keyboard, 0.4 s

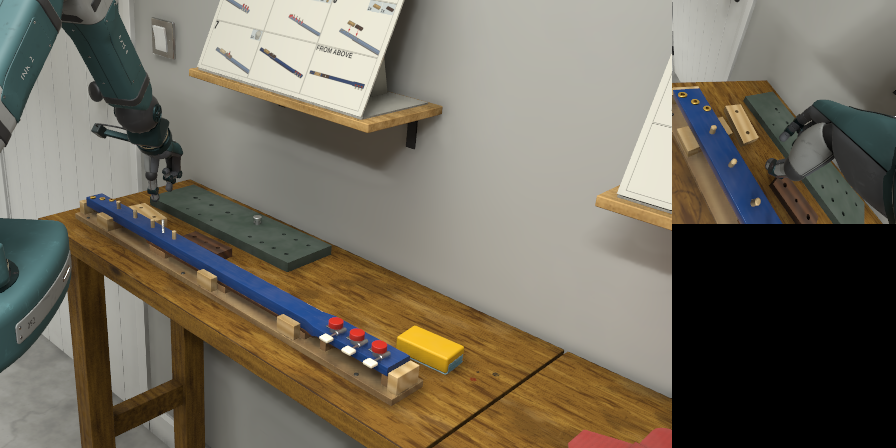R -312 573 1467, -8 99 10, 36 -7 93, 20, tips 16 22 124, 16 71 125, 7 43 73. Base. Camera 1547, 2 39 92, 100 -5 0

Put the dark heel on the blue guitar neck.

> d66 f2 s36 i1 e14 j6 z7 thumb -1 0 0 index -1 1 0 middle 0 0 -1
